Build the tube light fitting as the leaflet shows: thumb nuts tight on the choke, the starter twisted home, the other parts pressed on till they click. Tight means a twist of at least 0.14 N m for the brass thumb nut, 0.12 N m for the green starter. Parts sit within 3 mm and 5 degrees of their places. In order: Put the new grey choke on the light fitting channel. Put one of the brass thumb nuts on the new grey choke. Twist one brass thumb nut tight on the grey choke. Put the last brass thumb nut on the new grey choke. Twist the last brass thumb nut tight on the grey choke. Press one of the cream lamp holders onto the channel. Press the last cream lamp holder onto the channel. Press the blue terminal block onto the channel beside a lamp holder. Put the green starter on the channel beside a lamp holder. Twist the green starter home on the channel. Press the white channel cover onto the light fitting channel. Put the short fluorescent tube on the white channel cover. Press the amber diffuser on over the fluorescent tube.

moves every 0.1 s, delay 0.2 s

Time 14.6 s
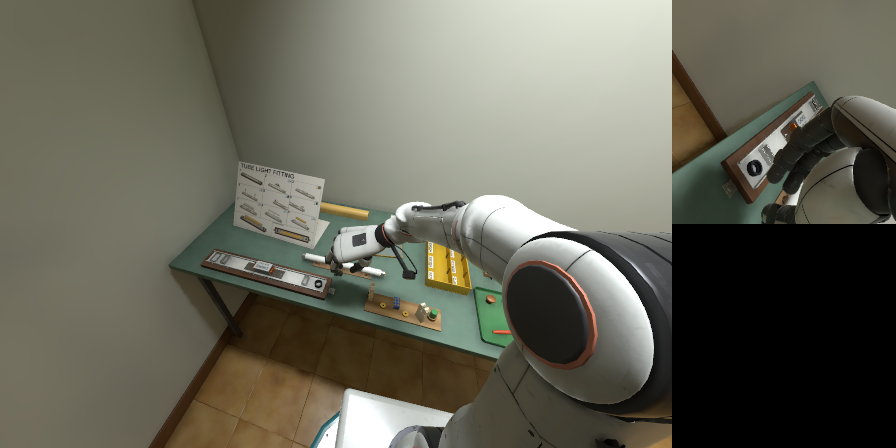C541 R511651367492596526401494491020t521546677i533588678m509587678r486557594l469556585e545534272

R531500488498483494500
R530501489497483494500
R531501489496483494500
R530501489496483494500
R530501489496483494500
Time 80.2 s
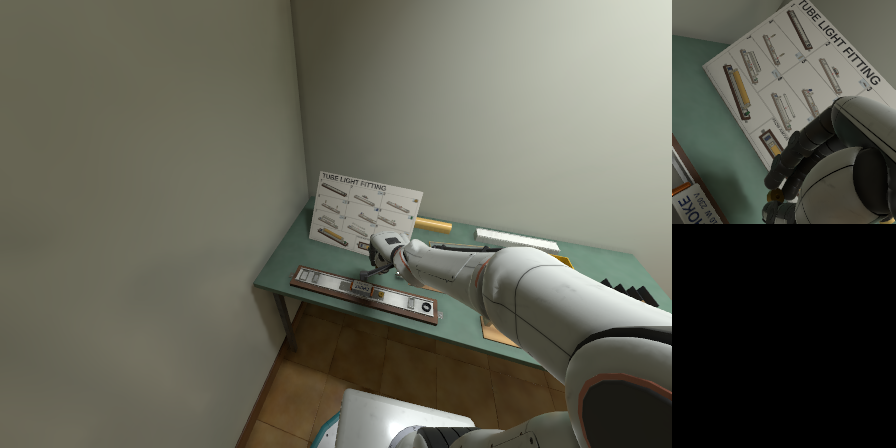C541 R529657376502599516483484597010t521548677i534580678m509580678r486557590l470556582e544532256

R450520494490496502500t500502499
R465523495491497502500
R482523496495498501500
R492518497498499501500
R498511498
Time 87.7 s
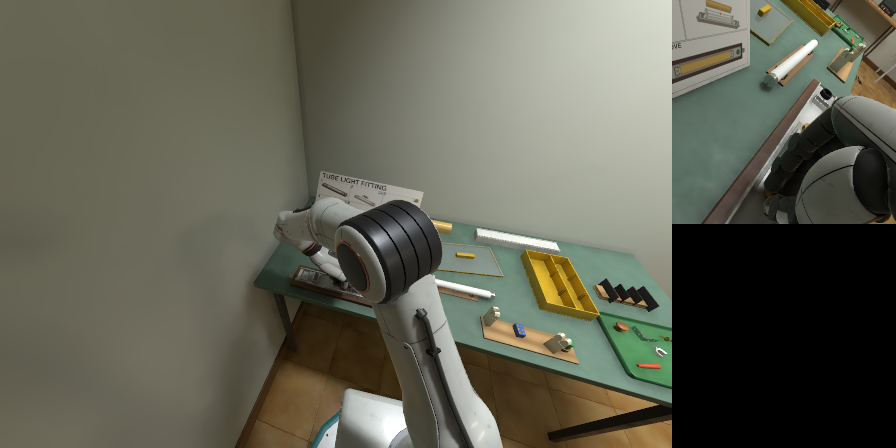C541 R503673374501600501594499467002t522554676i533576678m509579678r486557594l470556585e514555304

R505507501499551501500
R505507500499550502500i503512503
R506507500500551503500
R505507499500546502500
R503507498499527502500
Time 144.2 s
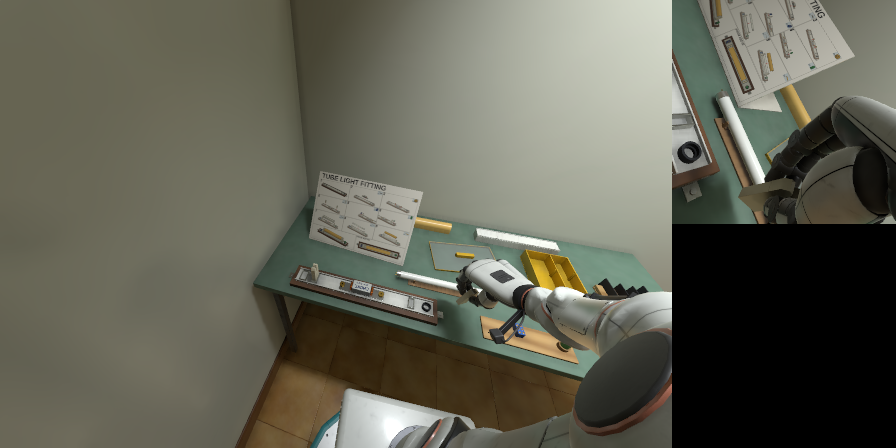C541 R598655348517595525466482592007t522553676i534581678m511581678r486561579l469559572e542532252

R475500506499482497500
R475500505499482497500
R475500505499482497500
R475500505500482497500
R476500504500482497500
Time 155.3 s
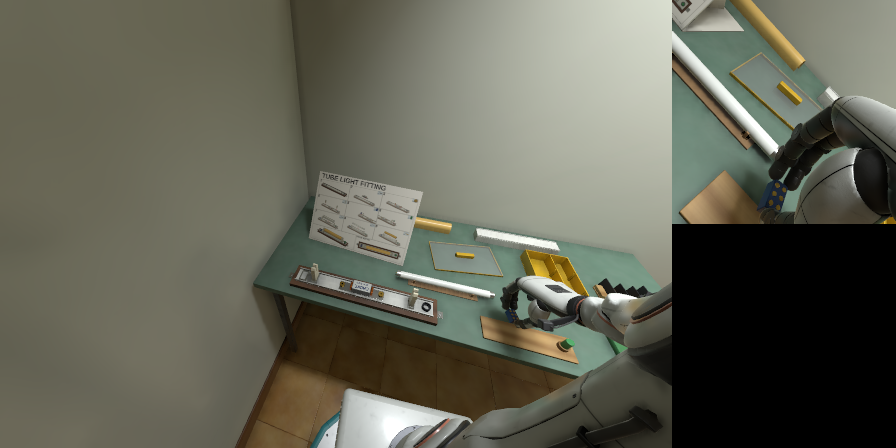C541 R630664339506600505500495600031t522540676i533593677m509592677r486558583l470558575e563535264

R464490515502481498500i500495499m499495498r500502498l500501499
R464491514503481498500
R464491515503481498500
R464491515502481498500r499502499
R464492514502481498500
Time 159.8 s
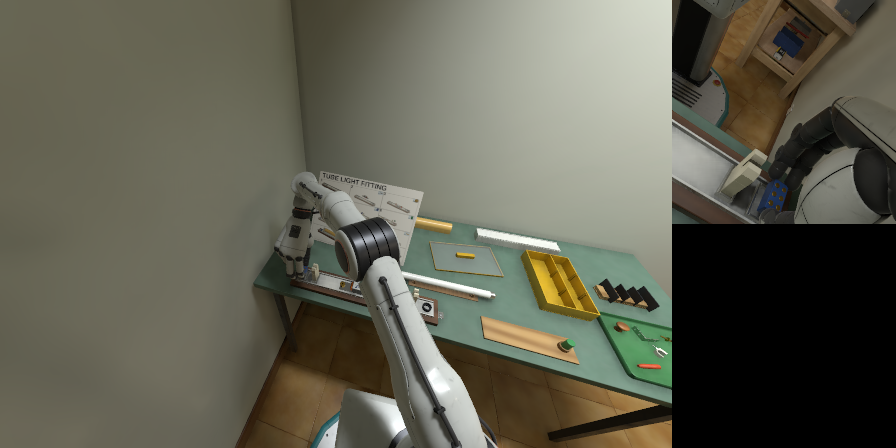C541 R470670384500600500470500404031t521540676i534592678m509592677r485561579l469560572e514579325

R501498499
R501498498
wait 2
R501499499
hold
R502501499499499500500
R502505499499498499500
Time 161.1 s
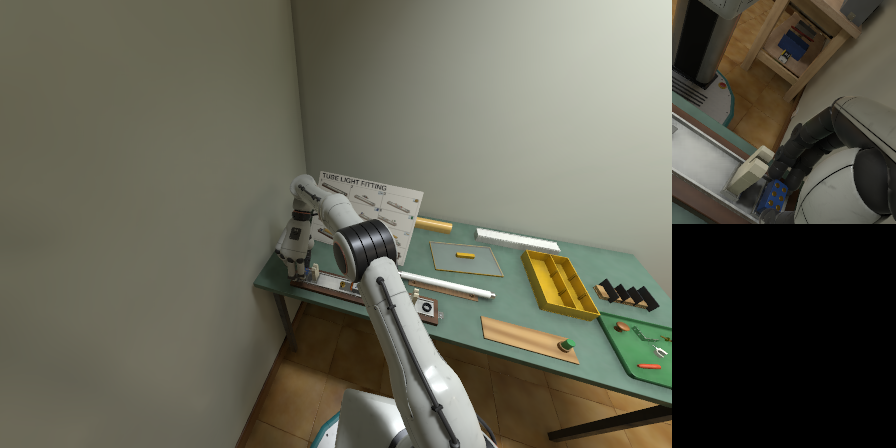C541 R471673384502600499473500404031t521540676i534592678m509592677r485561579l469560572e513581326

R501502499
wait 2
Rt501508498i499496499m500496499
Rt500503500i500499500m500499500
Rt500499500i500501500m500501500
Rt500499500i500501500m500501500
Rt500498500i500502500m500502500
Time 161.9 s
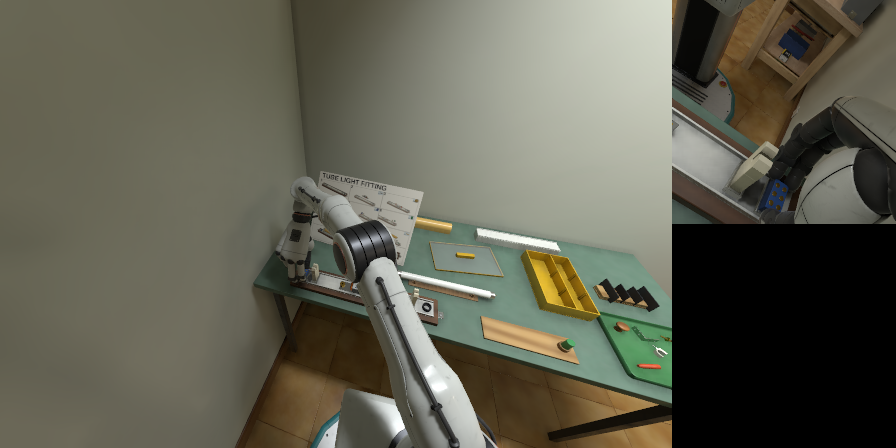C541 R471675384502600499473500404032t521539677i534593678m509593677r485561579l469560572e513582326

Rt500498500i500502500m500502500
Rt500497500i500503500m500503500
Ri500502500m500502500
Rr500499501l500499501
Rr500498506l501497504
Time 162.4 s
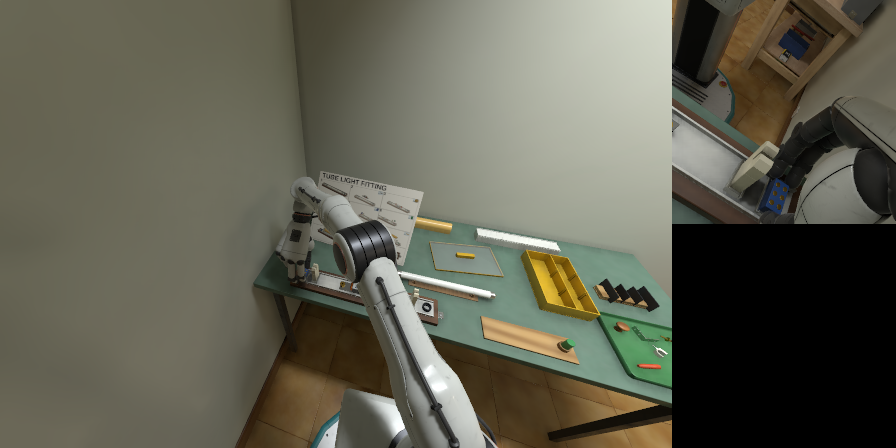C541 R471675384502600499473500404038t521537677i534596678m509596677r485561579l469560572e513582326

R501498499i500501500m500501500r500498505l501497508
R501494499r500498509l501499504
R500490498r500500505l500500502
R500488496r500501505l500500502
R499489493r500500503
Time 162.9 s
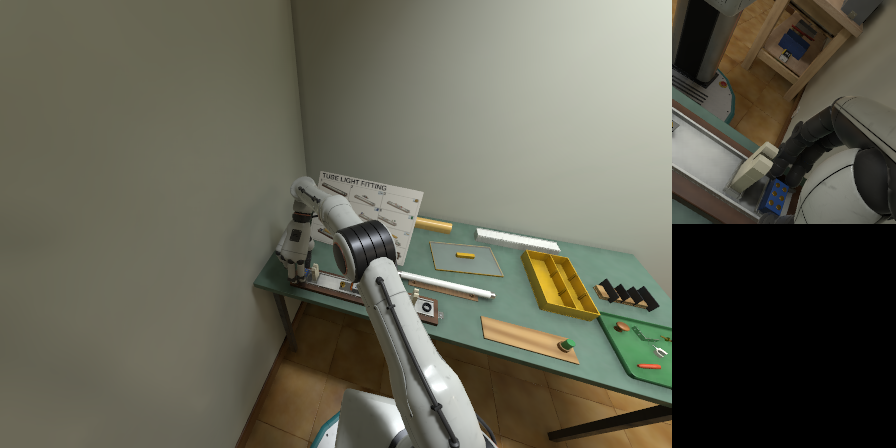C541 R471674384502600499473500404041t521535677i534598678m509598677r486558586l469557579e513582326

R496492484r500500503l501500502
R494497477r500499502l501500502
R496501482r500499502l501500502
R499504493l500500502
R501506499l500499502
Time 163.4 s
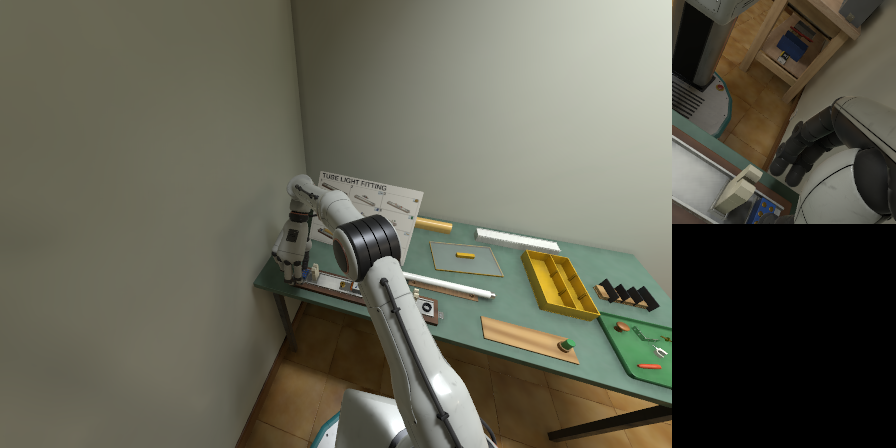C541 R469670378502600500473500404041t521535677i534598678m509598677r486558592l469557582e513574322

R501506500
R501508499t500499500l501499501
R501511498
R501510498
R501508498t500497501
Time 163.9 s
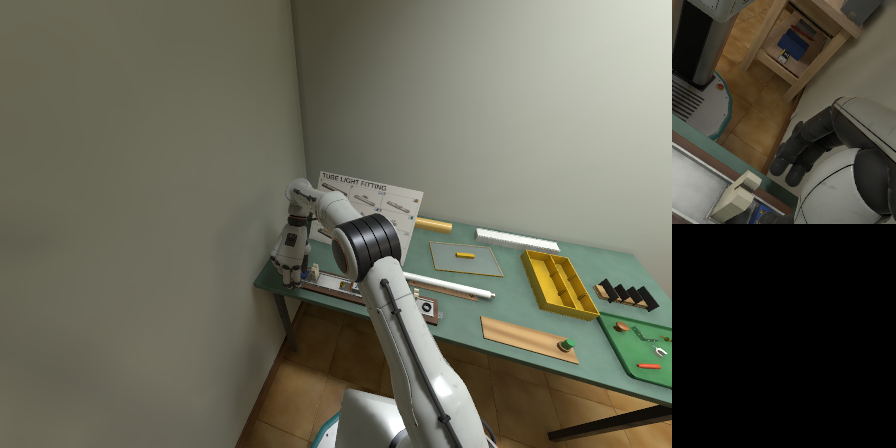C541 R468673377502600501473501404039t521537676i534598678m509598677r486557594l470556584e513574321

R502500498t500496501
R503492500
R506491513t500496501
R509495524t500500501
R507505518t500501500
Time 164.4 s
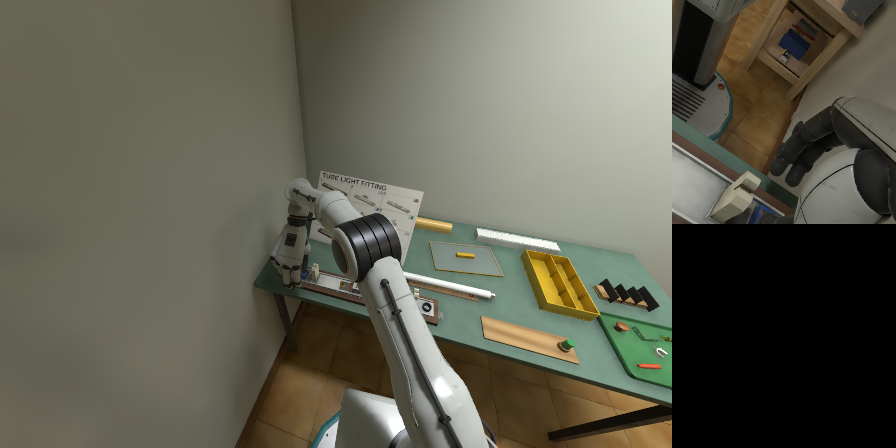C541 R469671377502600501473501404042t522534676i534598678m509598677r486557594l470556584e513573321

R503510506
R500509500
R500507499
R500504499
hold
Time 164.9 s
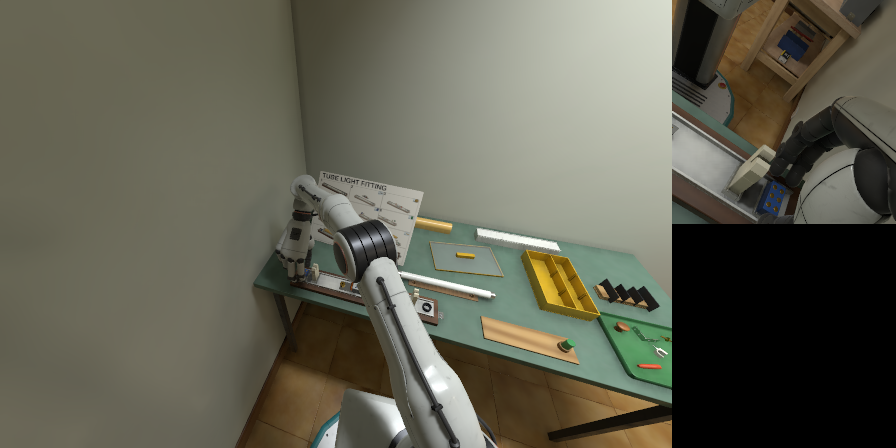C541 R471674384502600499473500404042t522535677i534598678m509598677r486557594l470556584e513582326

hold
hold
Rt500505500i500496500m500496500
hold
Rt500505500i500496500m500496500
Rt499504500i500496500m500496500
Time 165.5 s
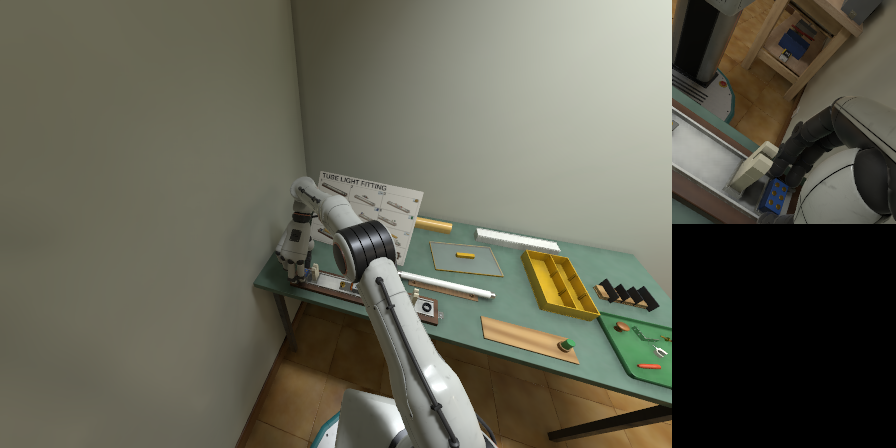C541 R471675384502600499473500404035t522538677i534595678m509595678r486557594l470556584e513582326

Rt500501500i499500500m501500500
Rt500505498i499499499m500499499r500500498l500500499
Rt501508498i499497499m500497499r500500496l501500496
R501499499t501509498i500496499m500496499r500500496l501501496
R501496499i500495499r500500496l501501496
R501492499m500495498r500500496l501501496
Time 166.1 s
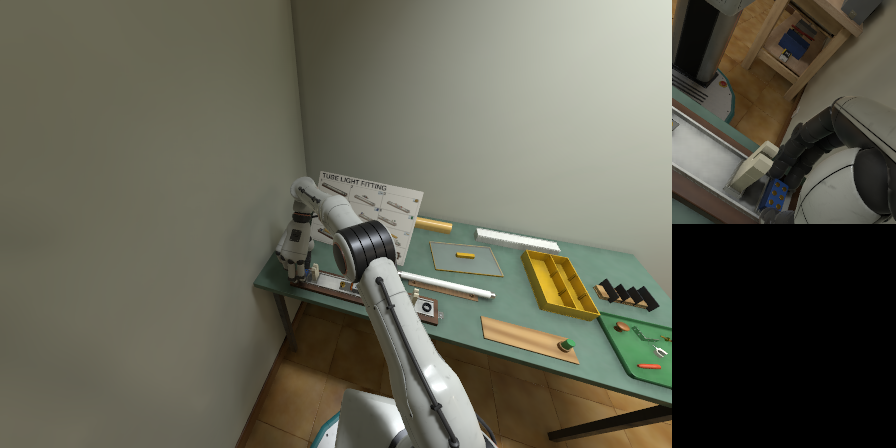C541 R471675384502600499473500404032t522541676i533594678m509594678r486557591l470556582e513582326

R501491499t500508498i499495499r500501496
Rt500503499i499498500m500497499r500501496l500501497
Rt499500500r500501496l500501497
Rt500501500i500499500
Rt500503500m500499501r499501498l500501498
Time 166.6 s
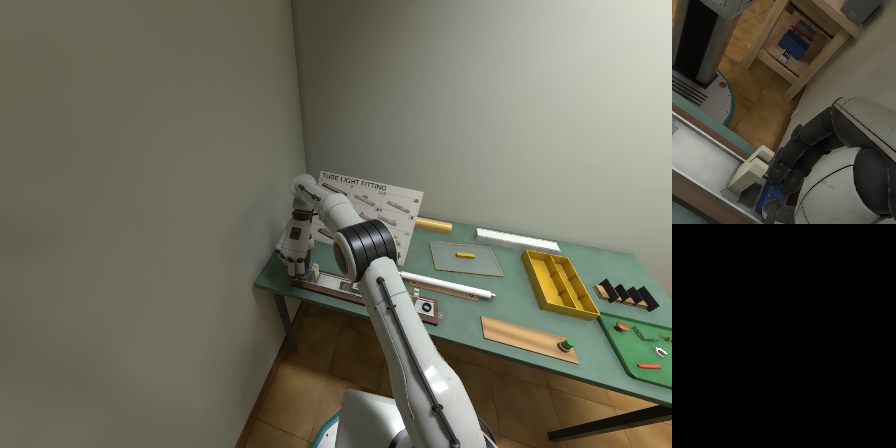C541 R471673384502600500473500404020t522548675i533590677m509589676r486558585l470558576e513581326

Rt500504499i500498499m500498500r499502498l500501498
R501498499t500504499i500497500m500497500
R501491499t500505499i500497500m500497500r500502499
R501481499t500505499i500497500m500497500r500501499
R501469499t499490503i501503501m500503502r500498508l501497507
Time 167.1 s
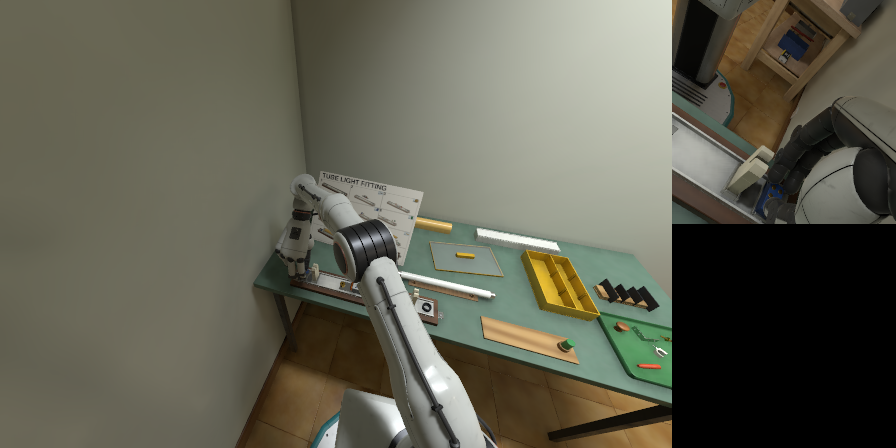C541 R471672384502600499473500404014t522552674i533587677m509587676r486560581l469559573e513581326

R501462499
R500460498l500498506
R501465498r500500503
R501472499r500500503l500500502
R501483499r500500503l501500502
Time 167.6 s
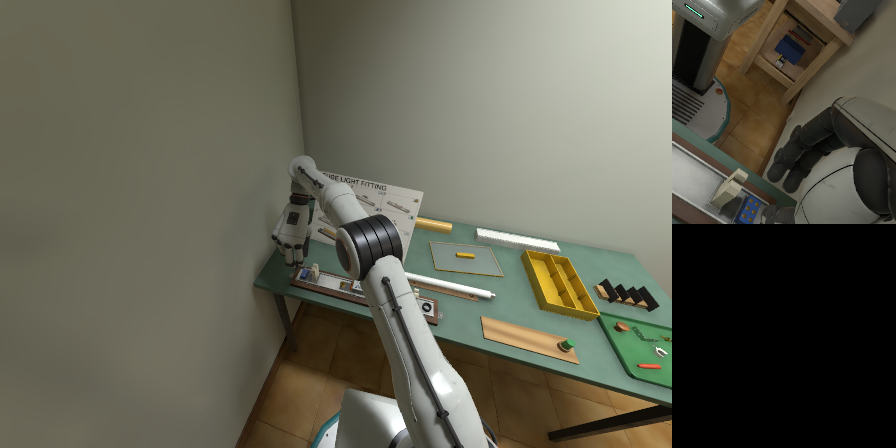C541 R471654384501600500473501404024t521543677i534589678m509589678r486558589l469556580e514576323

R501492498r500500503l501500502
Rr500499502l501500503
Rr500499502
hold
hold
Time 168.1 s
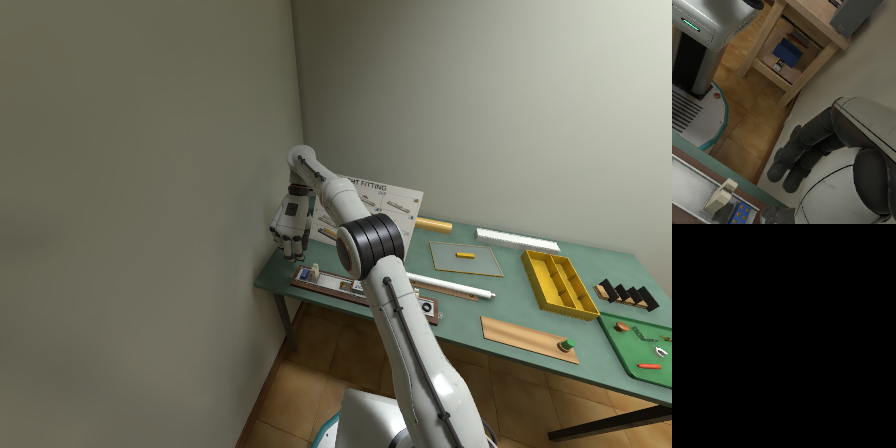C541 R471648384502600500473500404025t521543677i534589678m509589678r486557594l470556585e515575323

B500495500
B499487500
B498477500
B497468500
B496459500
B495451500
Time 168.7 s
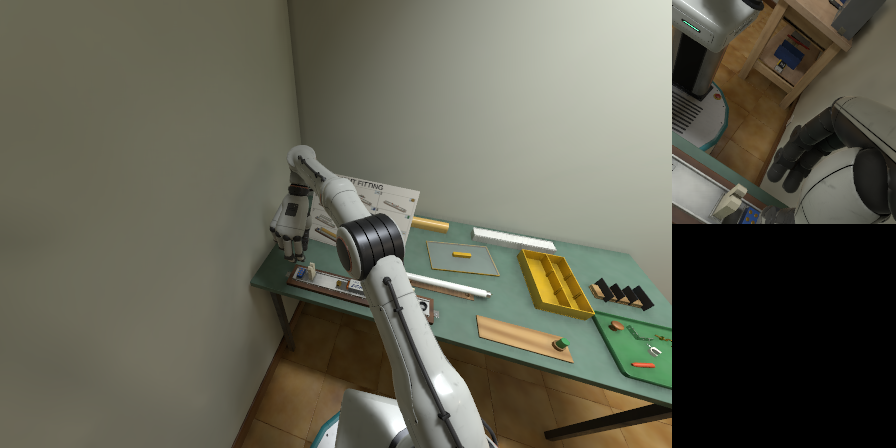C541 R471648384502600499473500404025t521543677i534589678m509589678r486557594l470556585e515575323

B494445501
R501498499 B494442501
B494437500
B494434500
B494431500
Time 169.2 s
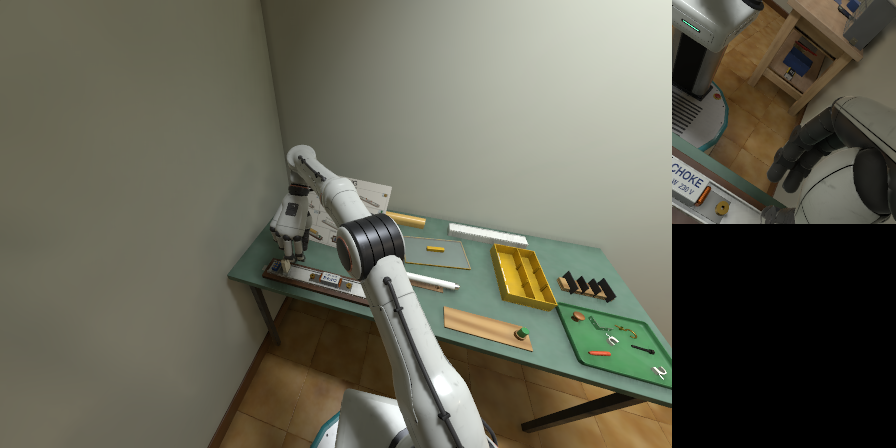C541 R471648384502600500473500404025t521543677i534589678m509589678r486557594l470556585e515575323

B494431500
B494434500
B494437501
B494442501
B495445500
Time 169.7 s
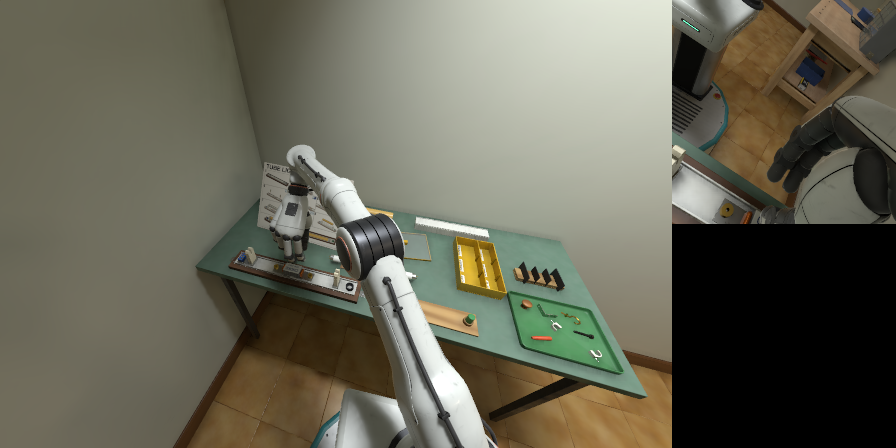C541 R471648384502600500473500404025t521543677i534589678m509589678r486557594l470556585e514575323

B496452500
B496461500
B496468500
B498477500
B499487500
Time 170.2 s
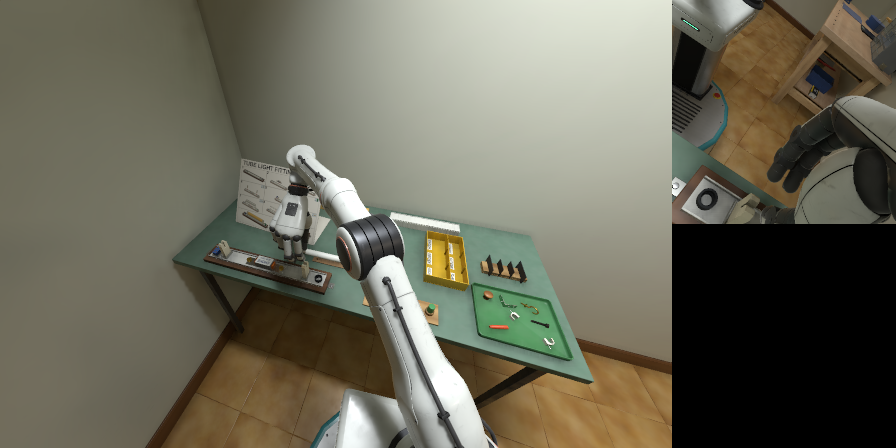C541 R470648384501600500473500404025t521543677i534589678m509589678r486557594l470556585e514575323

hold
hold
hold
hold
R509496499501503501500
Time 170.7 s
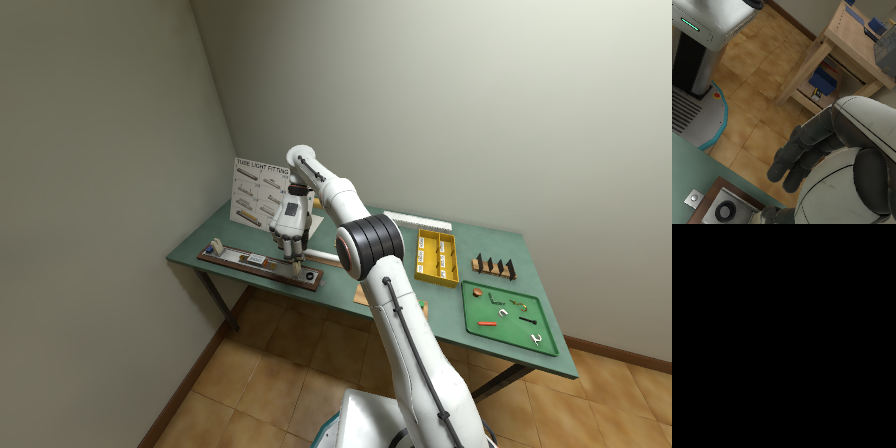C541 R471648384502600500473500404025t521543677i534589678m509589678r486557594l470556585e515575323

R516493500502507503500
R525489500504512504500
R532488499505515505500
R535488497506516505500
R535489495506516505500
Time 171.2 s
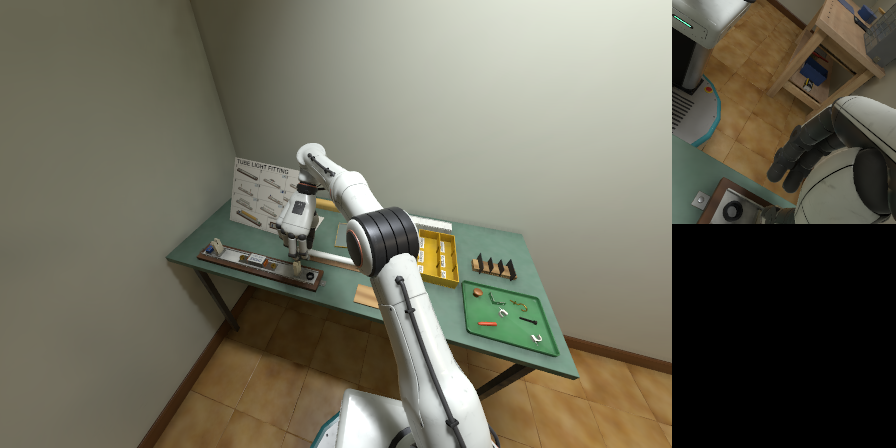C541 R477646384499600503463502407025t521543677i534589678m509589678r486557594l470556585e520567319

R534491493506516505500
R534493493506517504500
R534494492505517503500
R533495490504516503500
R534497489504517503500
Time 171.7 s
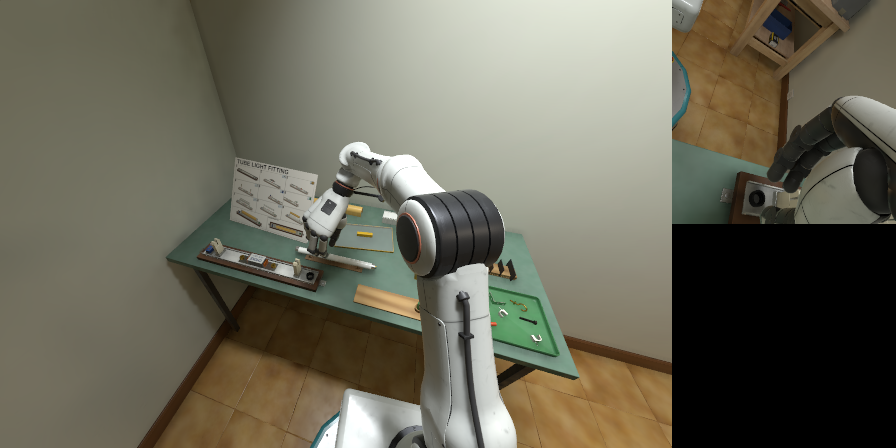C541 R496641383493598516433507426025t521543677i534589678m509589678r486557594l470556585e537546300

R533498489503517503500
R532499488502517503500
R532500488502518502500
R532501487501518502500
R531502487500517502500
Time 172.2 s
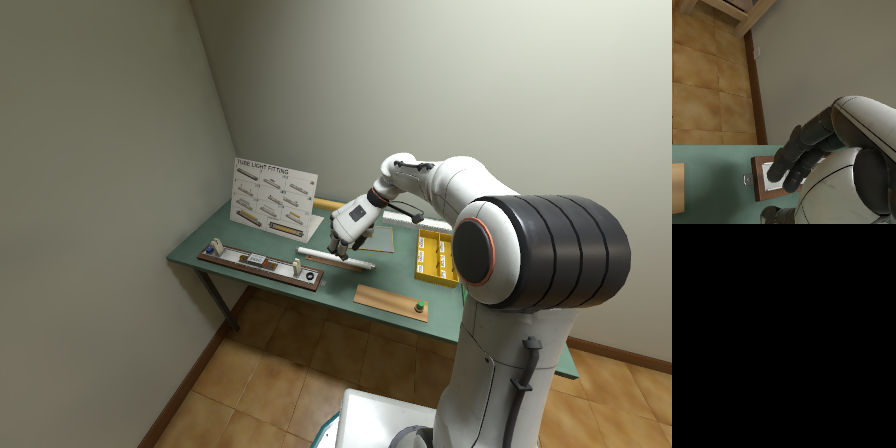C541 R512641378493597524414506450025t521543677i534589678m509589678r486557594l470556585e544539287

R531503487499517502500
R530503487499517501500
R530503487498518501500
R529503487498518502500
R528504488498517502500
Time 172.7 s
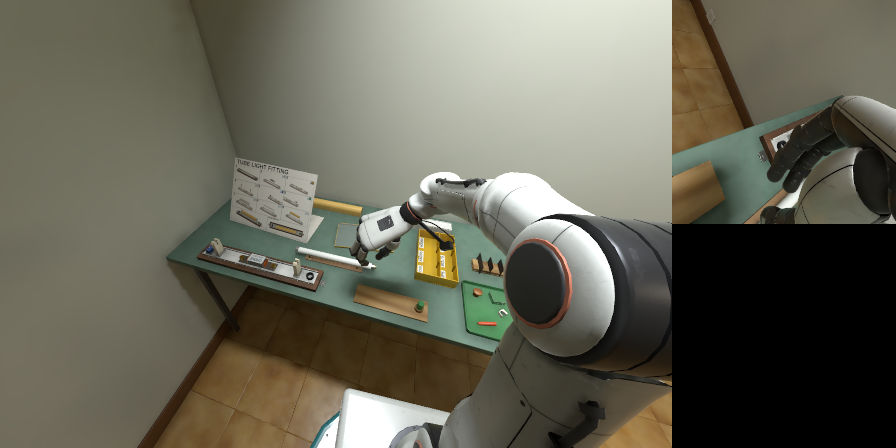C541 R529642372498597526402502482025t521543677i534589678m509589678r486557594l470556585e547535274

R528506487497517501500
R528506487496517501500
R527505487496517501500
R526506487495517501500
R526507488495517501500
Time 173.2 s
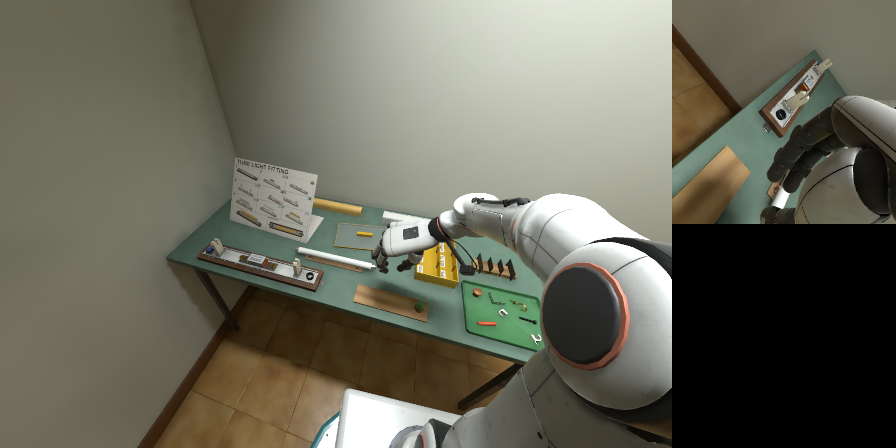C541 R545645365501598521401498516025t521543677i534589678m509589678r486557594l470556585e548533266

R526508488495517501500
R526509487494517502500
R526510487494517502500
R524512488494516501500
R520516490494514501500
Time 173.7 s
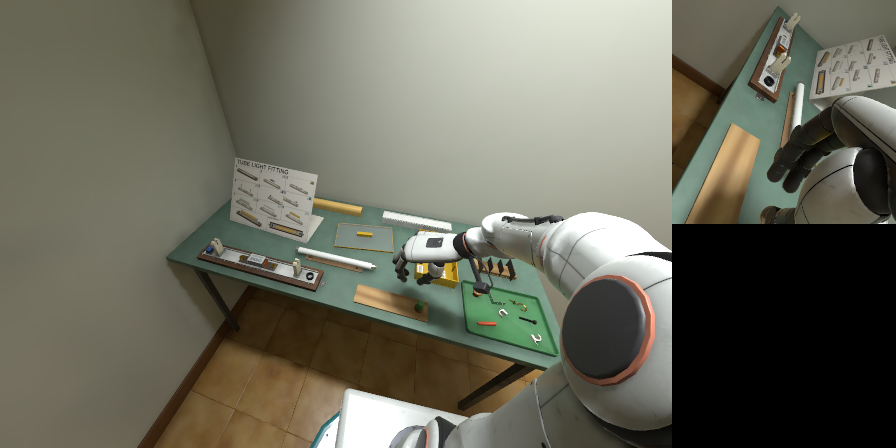C541 R560650358502599510412497548025t521543677i534589678m509589678r486557594l470556585e549533262

R517520491494512501500
R510518494
R503513498499502499500
hold
R499501500
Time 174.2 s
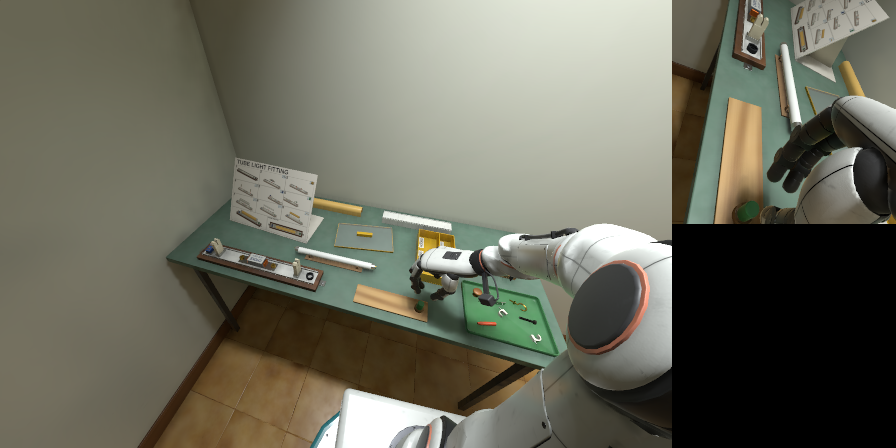C541 R569659352499600500426499567025t521543677i534589678m509589678r486557594l470556585e552533265

hold
hold
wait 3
R499500500
hold
hold
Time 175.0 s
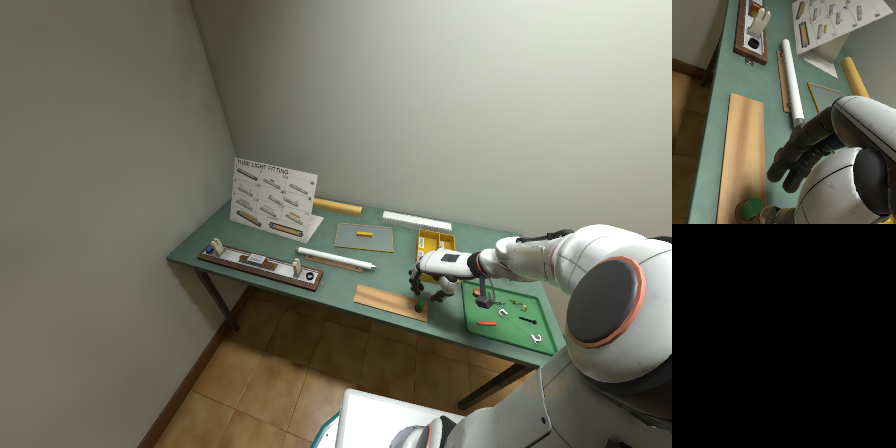C541 R569661352500600500426500568025t521543677i534589678m509589678r486557594l470556585e552533266

hold
R501511498500499500500
R501523497
R501528497
R501525497
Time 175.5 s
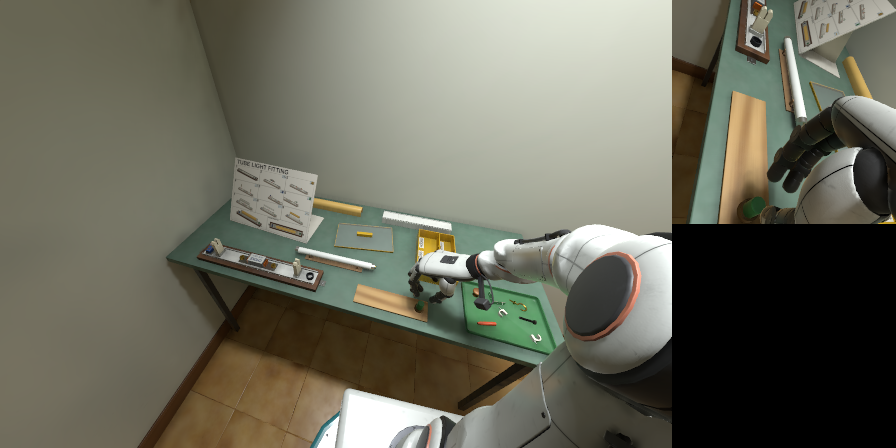C541 R569664352500600500426500567025t521543677i534589678m509589678r486557594l470556585e553534267

R501520498
R500515499
R500507500
R500501499
hold
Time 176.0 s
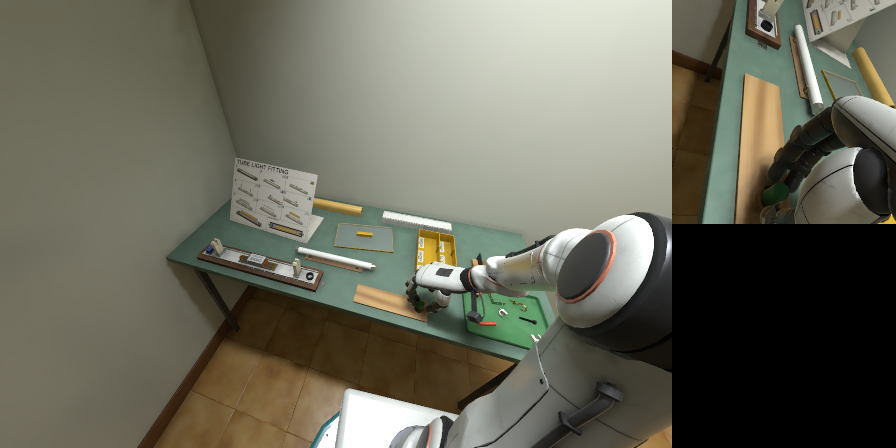C541 R569676351500600499426500567025t521543677i534589678m509589678r486557594l470556585e558536275

hold
Rt500504500i500498500m500497500
Rt500506500i500496500m500494500
Rt500506500i500496500
Rt500505500i500495500m500494500
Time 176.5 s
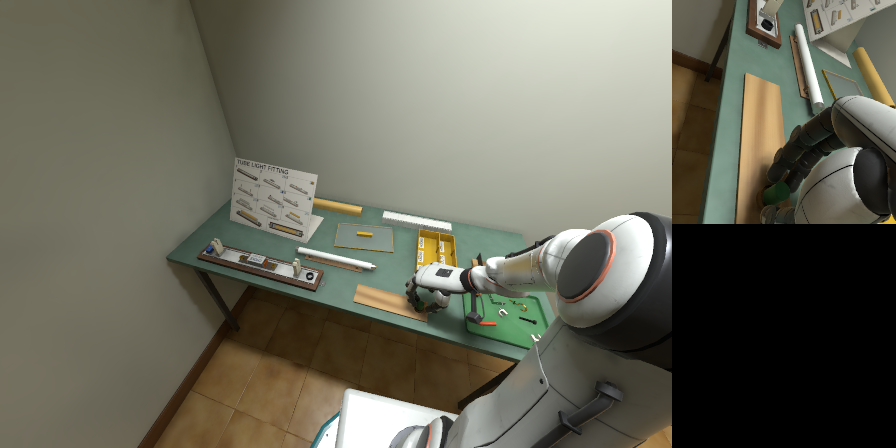C541 R570676351500600500426500567019t521546677i534587678m509586678r486557594l470556585e558536275

Rt500505499i500496500m500499499
Rt500500499i500498500
Rt501507498i499498499m500496498r500500499l500500499
Rt501512497i499496498m499493498r500500496l501500496
Rt501513497i499495498
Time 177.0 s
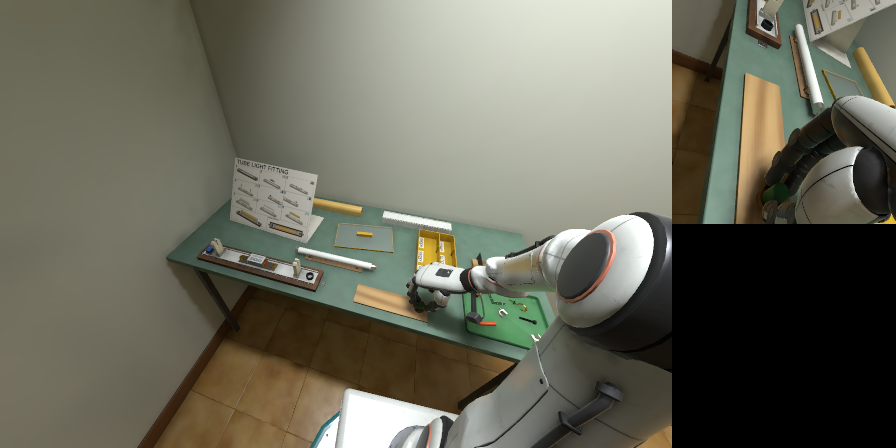C541 R570676351500600500426500567014t521549677i534584678m509584678r486557594l470556585e558536275

R500494500r500500496l501501496
R498487500501500501500t501510497r500500496l501501496
R489478504504501500500r500500496
R479472509507503500500r500501496l500501497
R467473514509505500500t501511496i498494498m500494497r500501496l500501497
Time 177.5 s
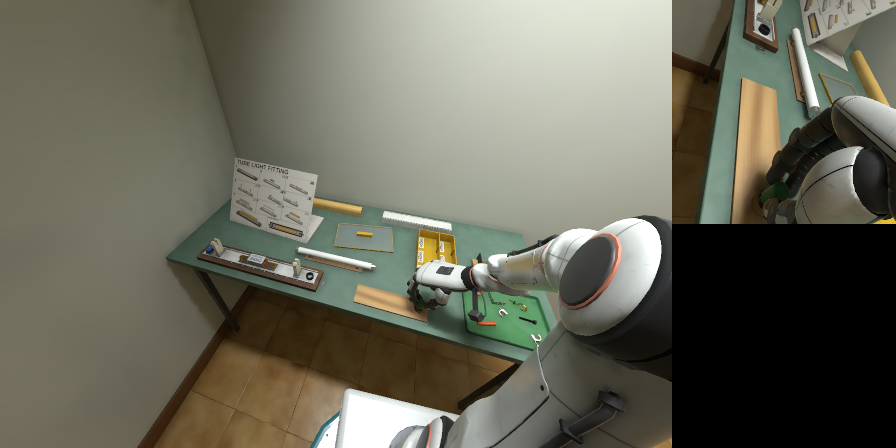C541 R569672352500600501426499567011t521551677i534584678m508582678r486557588l470557579e557535273

R460480516510506501500t501513496i498493498m500493497r500501496l500501497
R456483518510506502500t501514496i498492498r499501496l500501497
R455485518509507503500t501515495m500493497
R453486518507508504500r499502498l500501498
R452487517506508504500i499492497
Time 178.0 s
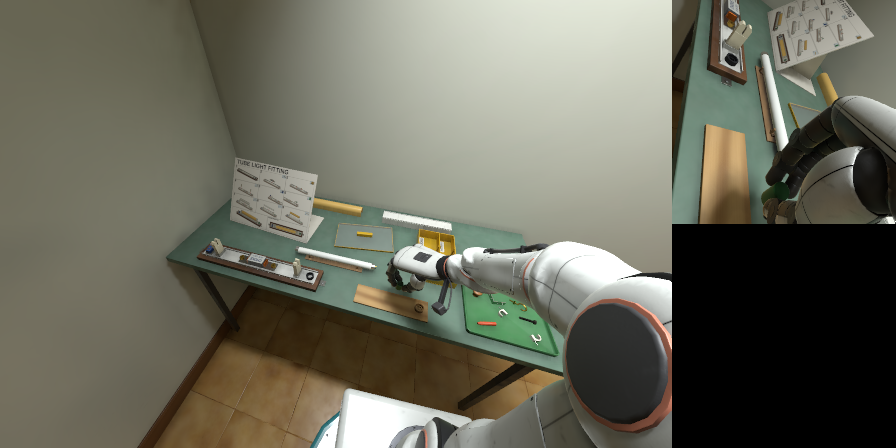C541 R549660362501598517433487574010t521551676i534584678m508582678r486558581l469558574e546532259

R453489516504508505500
R453490516503508505500r500502499
R452492515501509505500
R451494514499510506500
R451496514497511505500
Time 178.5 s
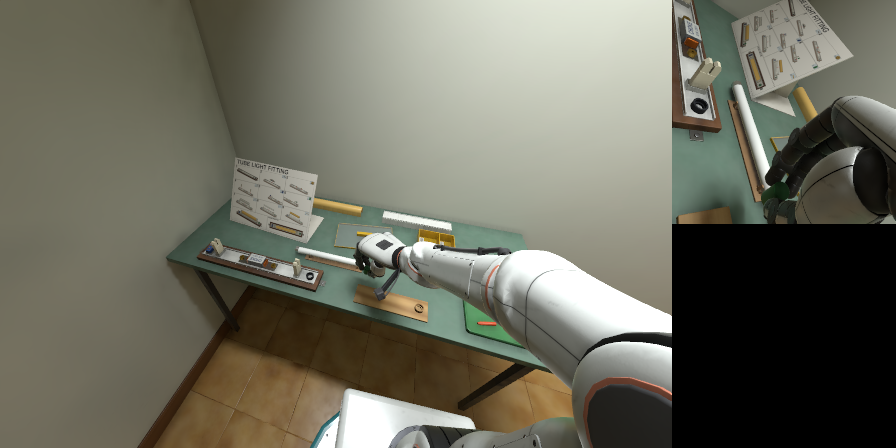C541 R523654372498597523447479582010t521551676i534584678m509582678r486560580l469559572e544532253

R449499513495511504500
R448501512494512503500
R450504512493513502500
R452508511492513501500
R453513509491513500500
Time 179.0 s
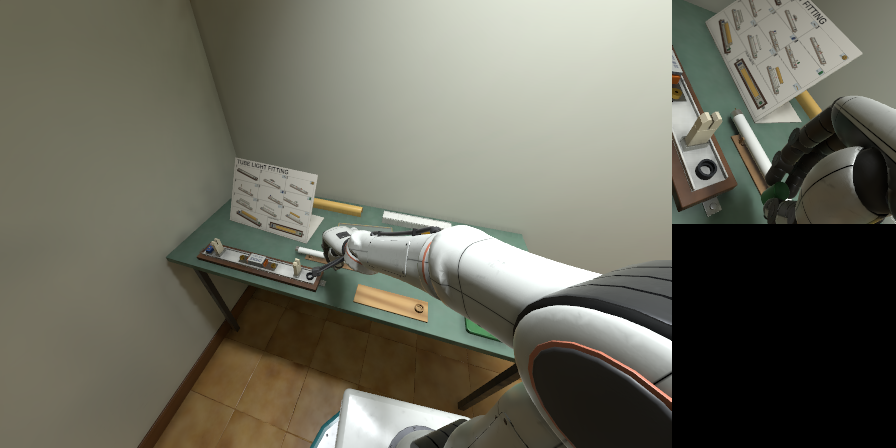C541 R495655379497599515469485594010t521551676i534584678m509582678r486561580l469559572e541533262

R464519506492511499500
R475524504494507499500
R488521501497503500500
R497514500
R501505499
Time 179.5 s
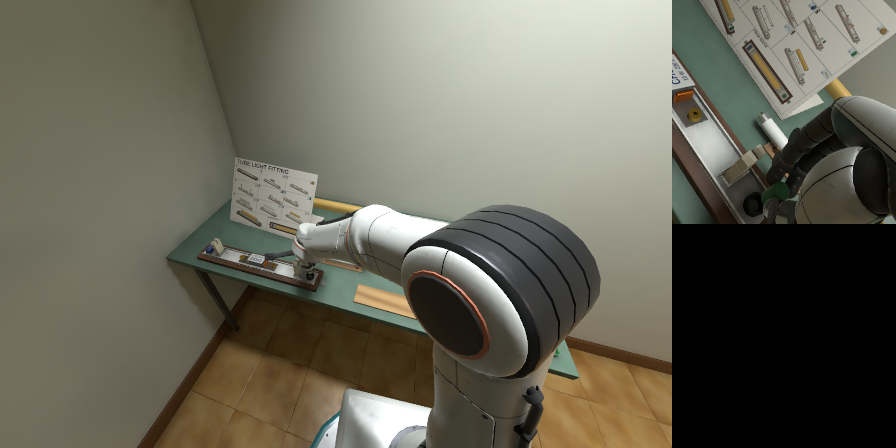C541 R476666381500600500488500599010t521551676i534584678m509582678r486561580l469559572e529537279

hold
hold
hold
hold
hold
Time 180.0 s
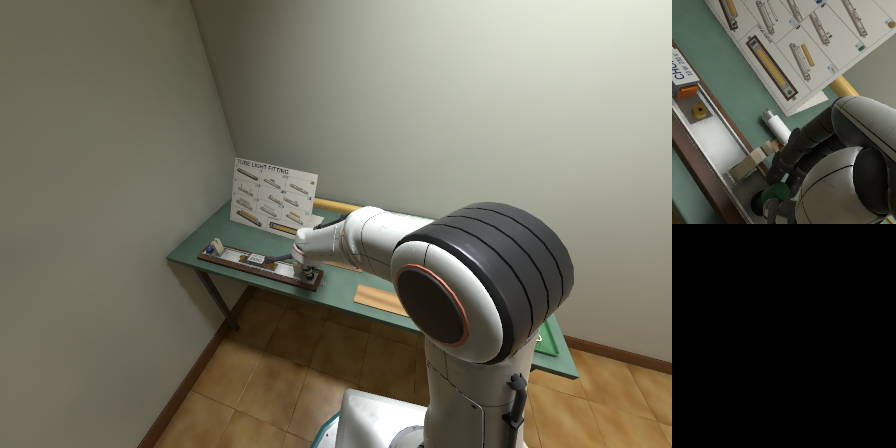C541 R475668381500600500488500599010t521551676i534584678m509582678r486561580l469559572e527538281

R502499500
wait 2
Rt501514496i498491497
hold
R501499499t501512497i498492498m500494498
R501501498502501499500t501509497i498494498m500495498
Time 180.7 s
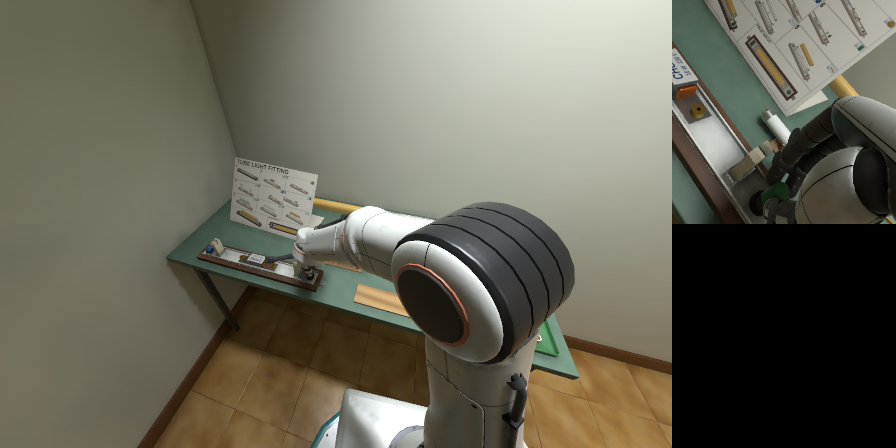C541 R476668382500600500488500599010t521551676i534583678m509582678r486561580l469559572e527538281

R501503496505501498500t501510497
R500505494508500497500t501512497i498493498
R500505495508500497500t501513496i498493497
R499504497506500498500t501514496i498492497m500493498
R500503499
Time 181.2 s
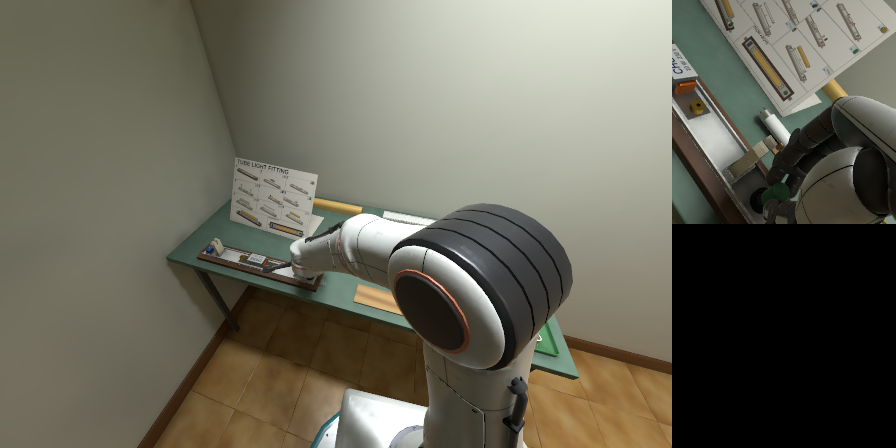C541 R476670380503600508488492599011t521551676i534584678m509582678r486561580l469559572e526538280

R501503500m500493497
R501502499
R500502497
R501501498497500501500
R503501501492500502500
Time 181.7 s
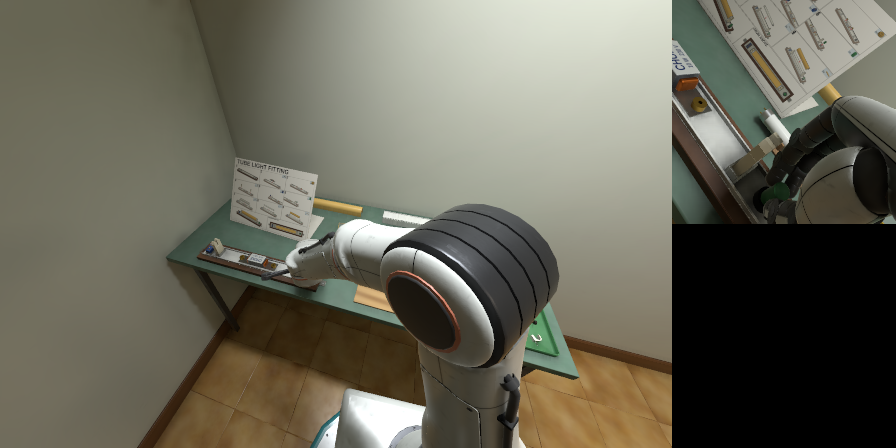C541 R476672380504599512488489599011t521551676i533584678m509582678r486561580l469559572e525539281

R503501503491500503500
R502502503494499503500
R501502501497499501500
R501501500498500500500
hold
